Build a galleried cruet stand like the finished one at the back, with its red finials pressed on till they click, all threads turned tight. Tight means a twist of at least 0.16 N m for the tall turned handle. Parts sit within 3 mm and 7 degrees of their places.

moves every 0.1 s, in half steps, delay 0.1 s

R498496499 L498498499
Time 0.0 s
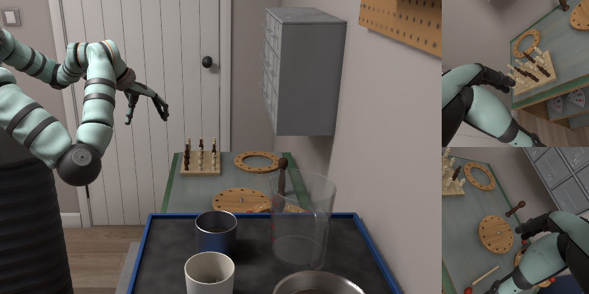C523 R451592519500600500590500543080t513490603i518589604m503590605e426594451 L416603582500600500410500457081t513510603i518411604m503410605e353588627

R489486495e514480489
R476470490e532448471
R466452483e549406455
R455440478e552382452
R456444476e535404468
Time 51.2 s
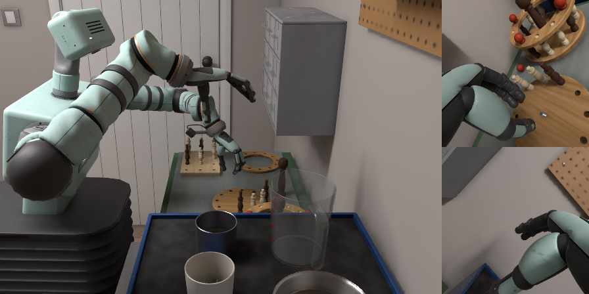C523 R506564457542590508588457517080t513490603i518589604m503590605e433567391 L506640545501600500411501545026t512480604i520442605m505442605e459608625

L457508602500492500500e416486577
L457508602502492501500e410472572
L457506602502490501500e404458565
L457506602501490503500e401446557
L457508602499492502500
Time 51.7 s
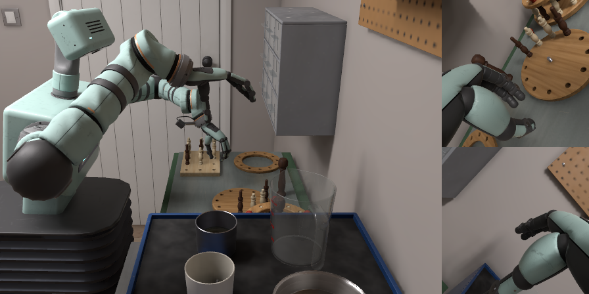C523 R505564457543590508588457517080t513490603i518589604m503590605e433567391 L495642573500600500407500538026t512480604i520442605m505442605e433598645

L460508601500492500500
L460506601502492501500
L459504598502492501500
L459508594500492500500
L464522583500494500500
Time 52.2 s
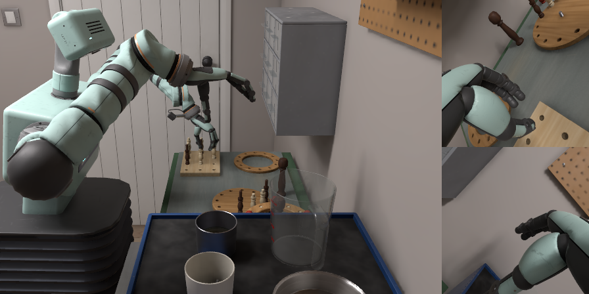C523 R505564457543590508588457517080t513490603i518589604m503590605e434567391 L485645601501600500405500531026t512480604i520442605m505442605e410564645

L473538565500494500500
L484544537
L494540513
L497522501
L496504498
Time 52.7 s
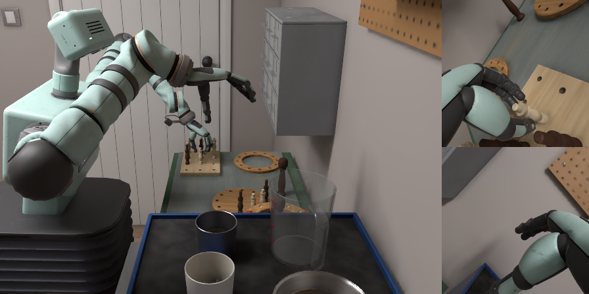C523 R506564457542590508589457517080t513490603i518589604m503590605e434567391 L482655610500600500404500529026t512480604i520442605m505442605e410564645

hold
hold
hold
L498498499
Lt500495500i500505500m500505500
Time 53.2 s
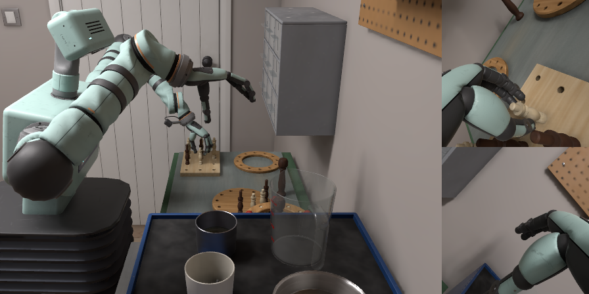C523 R506564457542590508588457517080t513490603i518589604m503590605e434567391 L482655610500600500404500529026t512480604i520442605m505442605e410564645

hold
Lt500495500i500505500m500505500
Lt500496500i500505500m500505500
Lt500496500i500505500m500505500
Lt500496500
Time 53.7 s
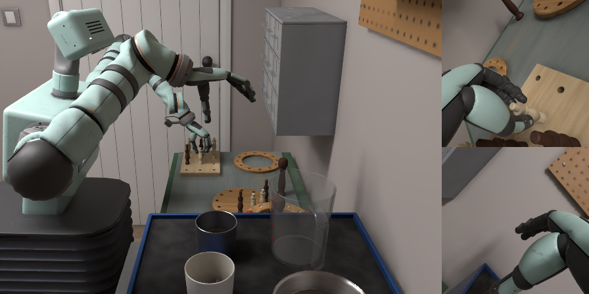C523 R506564457542590508588457517080t513490603i518589604m503590605e434567391 L482655610500600500404500529012t512474604i520449606m505449606e410564645

Lt500499499i500501499m500501499
Lt501495498i500502499m500502498
Lt501491497i499504499m500504498
Lt501490497i499504499m500504498
L498486499i499505498
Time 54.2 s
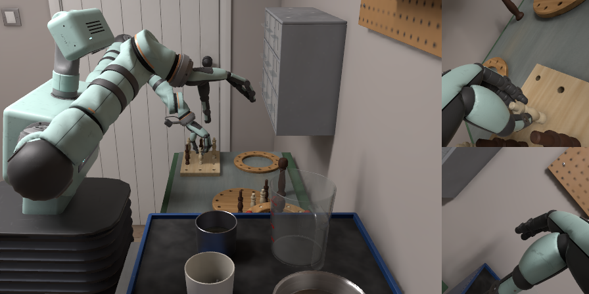C523 R506564457542590508588457517080t513490603i518589604m503590605e434567391 L482655610500600500404500529010t513472604i520450605m505450605e410565645

L498464499m500505498
L509452486
L526454464500498500500
L543466443
L555482433500498500500e535640542
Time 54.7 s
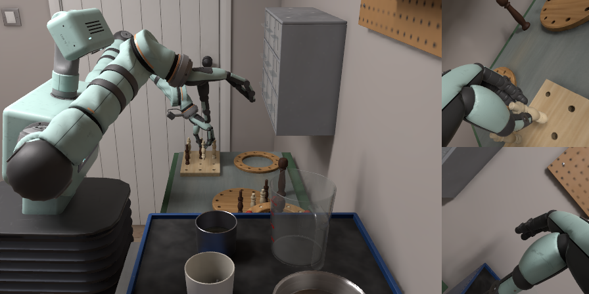C523 R505564457543590508588457517080t513490603i518589604m503590605e434567391 L487645602500600500404500528009t513472604i520450605m505451605e411567646

L563492430500496500500e565660527
L564494427500496500500
L564496424501496498500
L561494425
L559494424501498498500
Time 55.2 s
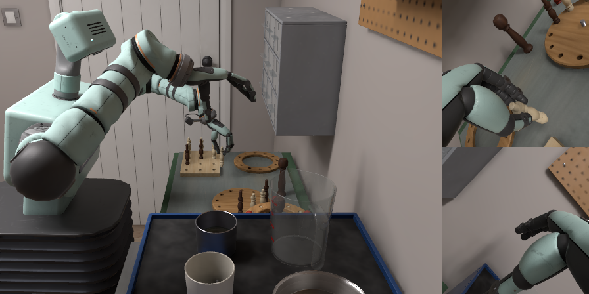C523 R506564457542590508589457517080t513490603i518589604m503590605e434568391 L505645582500600500403500524009t513472604i520450605m505451605e434601644

L561496425501496498500
L562496428501496498500
L562496428501496498500
L562496428
L562496428498496499500
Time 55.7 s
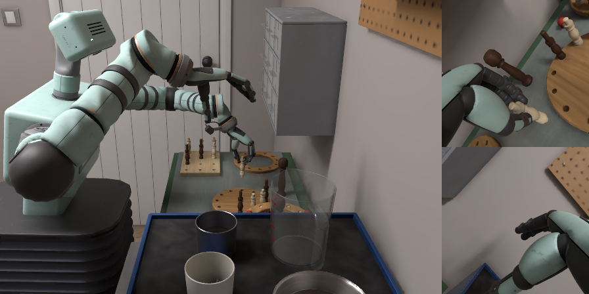C523 R506564457542590508589457517080t513490603i518589604m503590605e434568391 L522644561500600501402499522009t513472604i520450605m505451605e457611626

L558500430498496499500
L554510439501496498500
L539520457
L518530482499498497500
L503526499
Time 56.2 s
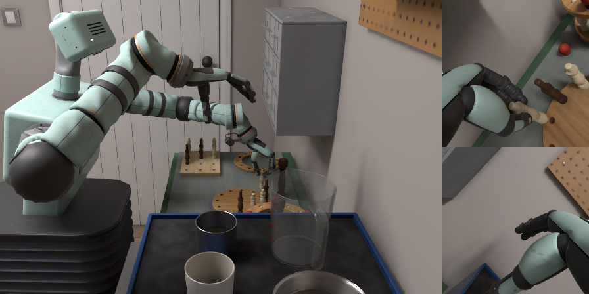C523 R506564457542590508589457517080t513490603i518589604m503590605e434568391 L534648546499600501402499519009t513472604i520450605m505451605e468615610

L498512504
L498502504
hold
hold
L496500503
L496504505
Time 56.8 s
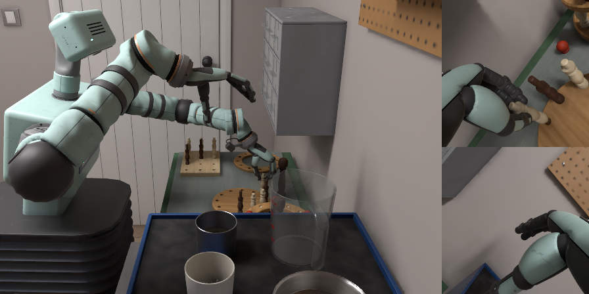C523 R506564457542590508588457517080t513490603i518589604m503590605e434568391 L534650546500600500402500519009t513472604i520450605m505451605e467616610

L496506505
L496506503
L497506501
L497508501
L497508501t500495499i500502500m500502500
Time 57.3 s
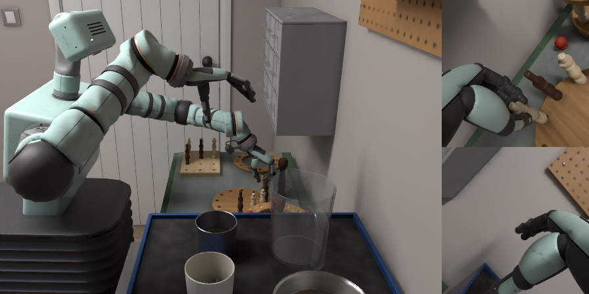C523 R506564457542590508588457517080t513490603i518589604m503590605e434568391 L534653547500600500402500519009t513472604i520450605m505451605e466617611

L497504501t500499500i500500501m500501500
L497500501t500501500i500499500m500499500
Lt500502500i500498500m500498500
Lt500502499i500498499m500497499
Lt500503500i500497500m500497500
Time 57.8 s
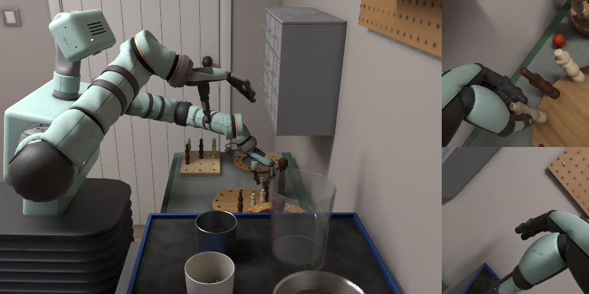C523 R506564457542590508588457517080t513490603i518589604m503590605e434568391 L534654547500600500402500519013t513474604i520448605m506449605e466618611

Lt500505500i500495500m500494500
Li500495500
Li500496500m500496500
L497486501
L497462501m500499500
